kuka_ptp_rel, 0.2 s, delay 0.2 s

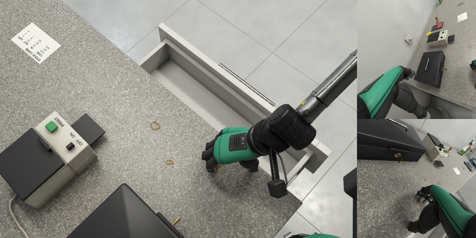R joints 3 117 -7 132 72 -46 66, 426 -317 929, -11 2 -99, 98 -14 -11, 66, tips 15 8 125, 22 91 125, 4 87 125, -12 87 122, -28 89 109. L joints 131 13 -83 98 87 -96 85, 424 -78 1175, 0 0 -100, -100 0 0, 96, tips 15 12 123, 21 -106 124, 4 -106 125, -13 -107 122, -28 -104 102. Torso joints 229. Camera 496 -63 1721, 5 -43 -90, -100 1 -6

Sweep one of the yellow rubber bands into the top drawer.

R: PTP_REL {A1 7.04, A2 3.20, A3 -9.18, A4 1.09, A5 8.90, A6 6.66, A7 -17.60}
R: GRIP(62.9)
R: SET_index({index_x 0.1, index_y -1.2, index_z 0.0})
R: SET_middle({middle_x 0.0, middle_y -0.8, middle_z 0.9})
L: PTP_REL {A1 0.03, A2 -0.12, A3 0.00, A4 -0.10, A5 0.00, A6 -0.02, A7 0.00}
